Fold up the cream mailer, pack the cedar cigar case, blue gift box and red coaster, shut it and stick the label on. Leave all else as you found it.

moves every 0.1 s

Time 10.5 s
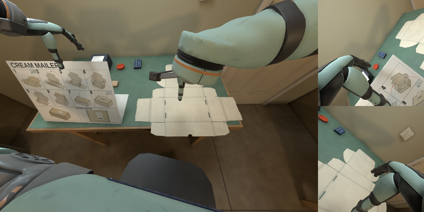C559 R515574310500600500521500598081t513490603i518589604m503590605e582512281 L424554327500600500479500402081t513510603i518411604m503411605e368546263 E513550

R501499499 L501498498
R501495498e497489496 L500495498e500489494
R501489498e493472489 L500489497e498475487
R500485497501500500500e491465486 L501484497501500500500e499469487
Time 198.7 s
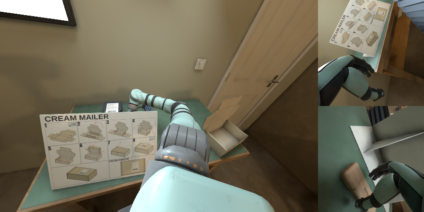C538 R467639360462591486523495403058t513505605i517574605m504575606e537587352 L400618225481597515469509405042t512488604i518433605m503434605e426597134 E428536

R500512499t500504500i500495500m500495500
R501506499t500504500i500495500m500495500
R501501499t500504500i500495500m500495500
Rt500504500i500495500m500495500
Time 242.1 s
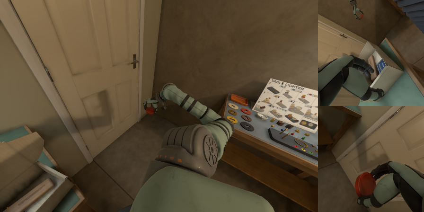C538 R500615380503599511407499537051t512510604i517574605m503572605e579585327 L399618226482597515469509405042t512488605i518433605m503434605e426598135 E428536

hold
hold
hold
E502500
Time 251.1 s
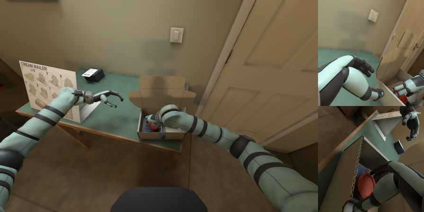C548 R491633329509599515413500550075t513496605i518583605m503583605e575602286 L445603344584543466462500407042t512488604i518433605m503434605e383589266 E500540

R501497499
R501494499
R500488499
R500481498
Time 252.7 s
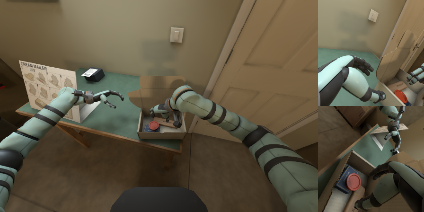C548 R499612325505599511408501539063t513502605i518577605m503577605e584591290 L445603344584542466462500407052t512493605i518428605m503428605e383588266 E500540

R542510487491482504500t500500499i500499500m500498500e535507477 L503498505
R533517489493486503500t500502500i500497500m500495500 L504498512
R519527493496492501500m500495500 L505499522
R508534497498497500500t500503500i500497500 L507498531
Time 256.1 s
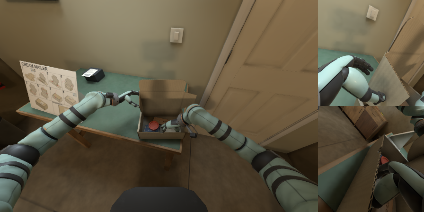C548 R513639322499600501402499518053t513506604i518571605m503571605e593606274 L475604348588543482480500402056t512496604i518427605m503427605e389592273 E500540

Rm500503501 L523497505500489499500t503502500e502489510
L520497508500491500500
L517497508500494500500
L510498505t502499500
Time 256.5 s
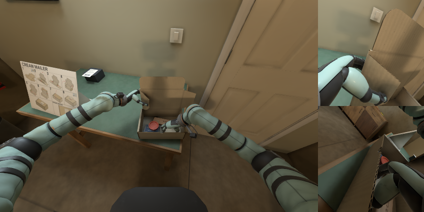C548 R513639322499600501402499518053t513506604i518572605m503571605e592606274 L483603351590543491490500400058t513498604i518427605m503427605e391588277 E500540

Rt501503501 L503499502t502498501
L501499501500499500500t501497501
Ri501501500
Lt501496500
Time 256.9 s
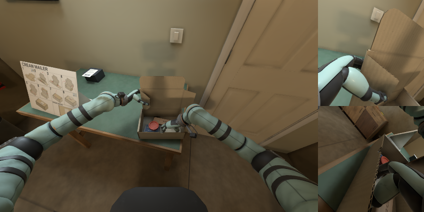C548 R513639322500600501402499518053t513507605i518572605m504571605e593606274 L483603351590543492491500400057t514496605i518427605m503427605e392588278 E500540

Lt500497500
Ri500501500 Lt500501500i500504500m500503500
L501500500t499503500i500506500m500505500
Rt500503500m500503501 Li500506500m500505500
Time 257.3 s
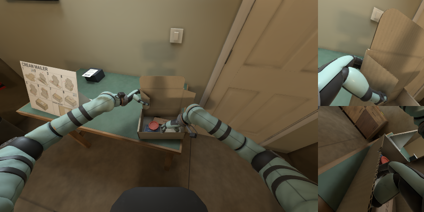C548 R513639322500600501402500518053t513507605i518572605m504571605e592606274 L483603351590543492491500400054t513498605i518432605m503430605e392589278 E500540

Li500505501m500505500
Li500505500m500505500
Lt500501500i500505500m500505500
Li500505500m500505500
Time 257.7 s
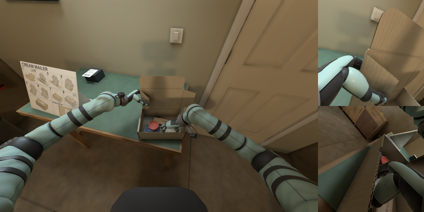C548 R513639322500600501402499518053t513507604i518572605m504572605e592606274 L483603351590543492491500400050t513499605i518438605m503436605e392589278 E500540

Ri499500500 Li500505500m500505500
Li500505500m500505500
Li500505500m500505500
Li500505500m500505500
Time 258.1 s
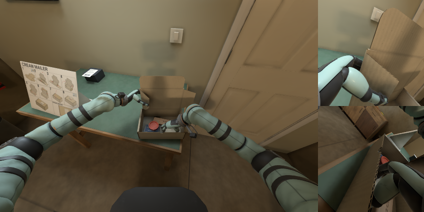C548 R513639322500600501402499518053t513507604i517572605m504572605e592606274 L483603351590543492491500400045t513500605i518444605m503443605e392589278 E500540

Ri500499500 Li500505500m500505500
Li500505500m500505500
Li500505500m500505500
Rt501504500 Li500505500m500505500
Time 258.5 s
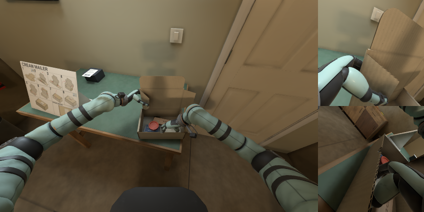C548 R513639322500600501402499518053t513507604i517572605m504572605e592606274 L483603351590543492491500400039t513500605i518449606m503449605e392589278 E500540

Li500501500m500505500
Lt500499500m500506500
L500499500i500502499m500501499
Rt500504501 Lt501485501i499510497m500504498
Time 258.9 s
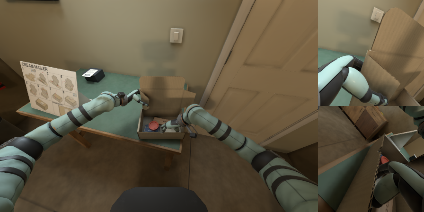C548 R513639322499600501402499518053t513507604i518572605m504572605e592606274 L483603351590543492491500400038t512502604i518450605m503452606e391589277 E500540

Ri500498500m499503501 Lt502472499i499517493m501507496
Lt502464495i498520490m501510494
Ri500499500 Lt502474495
Ri500501500 L500499501t501477492i496521490m501514497
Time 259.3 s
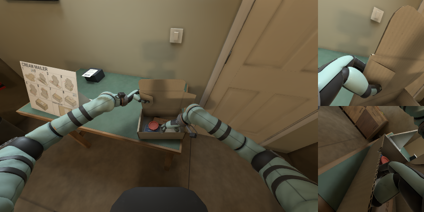C548 R513639322500600501402500518052t512508605i517571605m503572605e592605275 L483603351590543492491500400004t513478604i518462601m504460601e391589278 E500540

Rt501503500 Li496521490
Lt501481493i497518491
Lt501482495i498512494m501506498
L500500500t502477493i498512493m501506497
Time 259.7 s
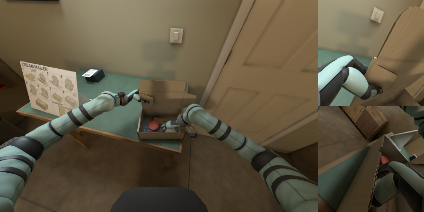C548 R513639322500600501402500517052t512507605i517571605m503572605e592605275 L483603352590543492491500400004t512482604i517466602m503465603e392589278 E500540

Ri501501500 Lt503474491i498513492m501507496
L500500501t503472490i498514491m501507495
Lm501508495
Lt502473490
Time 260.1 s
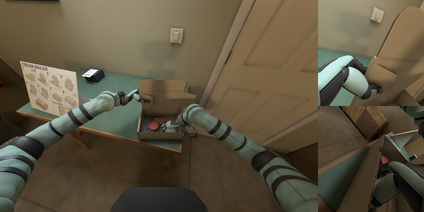C548 R513639322500600501402500517052t512507605i518572605m503572605e592605275 L483603352590543492491500400003t513481604i517466602m504465603e392589278 E500540

Rm500502501 L500500500
Rt501502500i499500500 L500500501
Li498513492m501509494
hold
Rm500502502
hold
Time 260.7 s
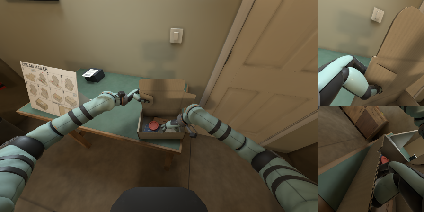C548 R513639322499600501402499518052t513507604i517572605m504572605e592606275 L483603353590543492491500400003t513481604i517466602m504465603e392589278 E500540

hold
Lt500486497i499506497m501505497
Rm500502501 L500500499500500499500t500499500i500501500m500501500
L500500498t500501500i500499500m500499500
L499500498499500500500t500501500i500499501m500498500
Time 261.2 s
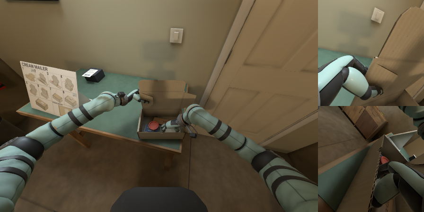C548 R513639322499600501402499518053t513507604i517572605m504571605e592606274 L483603352591542492491500400006t513484604i517466602m504464603e392589278 E500540

Rt501503500 L497500497t500501499i500497501m500497500
L494500496t500501499i500497501m500497500
L492500496t500504499i500487501m500486500
L491499495t500508500i500474499m500477500
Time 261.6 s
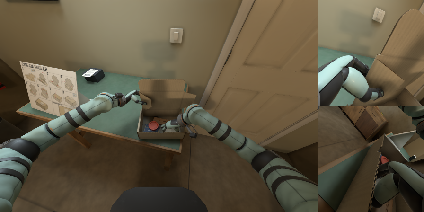C548 R513639322499600501402499518053t513507604i517572605m504572605e592606274 L480604351590542492492499400022t513488604i517455605m503454604e390588276 E500540

L489499492t500513500i500467497m501466499
L487499490t500516499i499471497m501481500
Rm499502501 L485499489t500510500i500488501m500490501
L484499489t500501500i500500502m500499501
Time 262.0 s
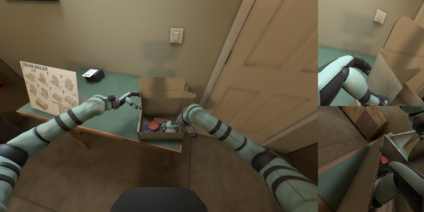C548 R513639322499600501402499518053t513507604i517572605m504572605e592606274 L474603346590542492492500400064t513504604i517425604m504429605e385587271 E500540

L478499491t500495501
L472499493t500494501
L474499495t500494501
L480499496t500495500
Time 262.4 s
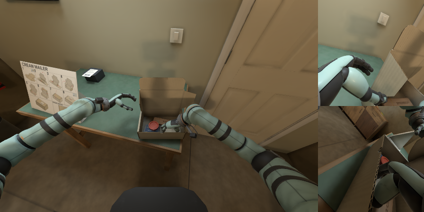C548 R513639322499600501402499517053t513507604i517572605m503571605e593606274 L462603343590542492492500400055t513497605i517429605m504429605e379586264 E500540

L490500498t500495500
Rm500503501 Lt500496500
L501499500
Rt501504501
hold
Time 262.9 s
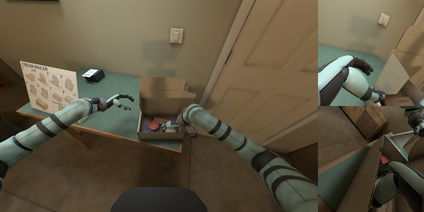C548 R513639322499600501402499518053t513507604i517572605m503572605e592606274 L461603343590542492491500400051t513492605i517429605m504429605e378586262 E500540

hold
L500500501
hold
hold
hold
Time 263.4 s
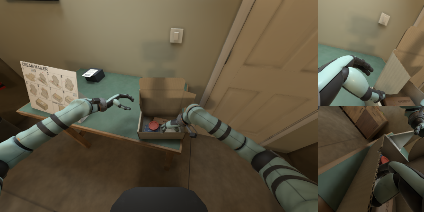C548 R513639322500600501402500518052t513507605i517572605m503572605e592605275 L461604343590542492491499400051t513492605i517429605m504429605e379587262 E500540

R501499499t501502500i500501500m500505501 L500500498504503502500t500501500i501499501m500499500
R502491499t501501500 L500500496508507504500
R501483499t500499500 L499499492513511506500
R501479498500499501500t500497499m500499499 L497499487517515508500
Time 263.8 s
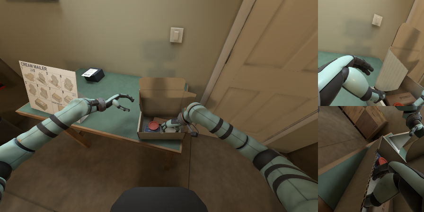C548 R514635321500600500402500518054t513508605i517573605m503576606e594603275 L460604340587548488481510402052t513493605i518428606m504428605e379589260 E500540

R500481497m500497499 L497499486519517509500
R500483499 L497499486520517509500
R501485500 L497500487520517509500
R501485500t500499500 L498501487519518509500
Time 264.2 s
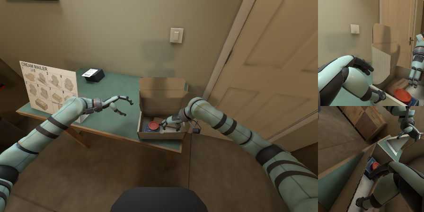C548 R514628321499600500401499517055t513506604i517573605m503574605e595600278 L458605335575564485454534418053t513493605i518428606m504428605e382594258 E500540

R500485499 L498500486519518510500
R500485499 L497499486520517510500
R501485499 L497500486520517509500
R501485499 L498500486519518509500
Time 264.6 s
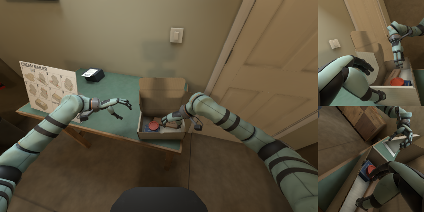C548 R514622321499600500401499517055t513505604i517573605m503573605e596596280 L456606329560579489430546446053t513493605i518428606m504428605e382595258 E500540

R500485499e499496505 L498500486519518510500
R501485499500500501500 L498500486519517510500
R506486499500500502500 L501501486517516510500
R514486498500499504500 L507501486515514510500
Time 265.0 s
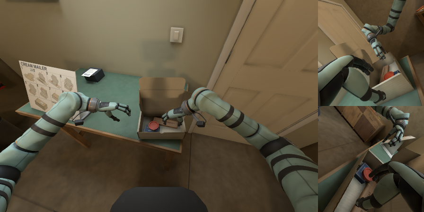C548 R515615321498600500401498517055t513505604i517573605m503573605e598593281 L455607323546589499413545480053t513493605i518428606m504428605e382594259 E500540

R529488497501498509500 L519501488509510511500
R543490497502498513500 L531501490503506511500
R552491497502497515500e529507460 L537501492501504511500
R554492497501497516500e525507459 L539501492500502512500
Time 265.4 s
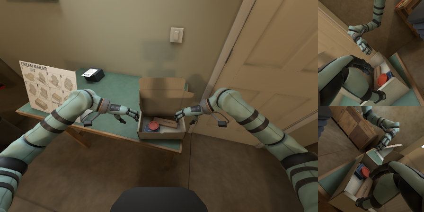C548 R531611320480598502403480513055t513505604i517573605m503573605e610594268 L466609320530595502405530494053t513493605i518428606m504428605e385592266 E500540

R553493498501498516500e519505464 L539501493499501511500
R548493500499499516500 L537501494499502510500
R535494505493503513500 L532501496500502508500
R522496511486508510500 L527501498500501505500
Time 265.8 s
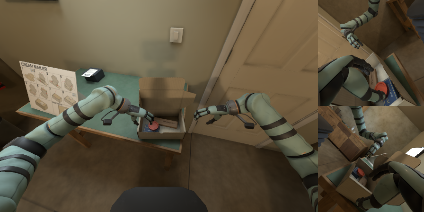C548 R550608321458591499410458515055t513505604i517573605m503573605e616595256 L482610318514599501401514496053t513493605i518428606m504428605e394589279 E500540

R513497516481512509500 L524501500500501503500
R507497517478514508500 L522501501500501503500
R505497517477514507500 L521500502500500503500
R504496517477514506500 L521500502500500502500
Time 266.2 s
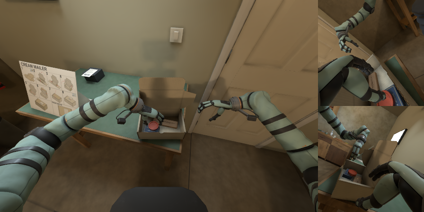C548 R554606328445581481422457545055t513505604i517573605m503573605e616593259 L492611318509600500400509497053t513493605i518428606m504428605e403588287 E500540

R505496517477515506500 L522501501501501502500
R505497517478515507500 L522501501501501502500
R505497517478515507500 L522501501500500502500
R505498516478514507500 L521501501500500502500e523501509
